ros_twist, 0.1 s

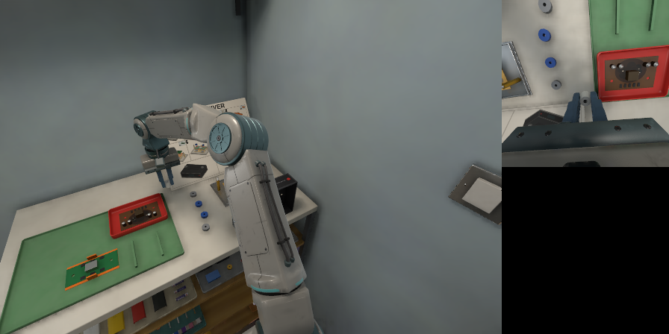R 665 72 958, 0 0 -100, 0 100 0, 17. Base. Camera -1 108 1485, 69 -39 -61, -49 -87 0

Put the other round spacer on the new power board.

twist: {linear: {x: -0.014, y: -0.223, z: 0.003}, angular: {x: -0.03, y: 0.02, z: 0.02}}
gripper: {position: 0.015}
cmd_vel: {linear: {x: 0.000, y: 0.000}, angular: {z: 0.00}}
